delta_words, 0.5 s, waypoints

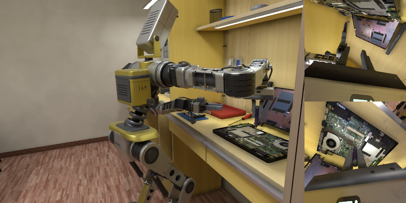R 442 270 827, 0 100 0, -87 0 49, 13. L 323 260 952, 90 0 -43, 43 0 90, 36. Base. Camera 399, -1 22 98, 100 5 0

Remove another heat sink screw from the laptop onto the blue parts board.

R right 0 cw 68 close 13 L right 0
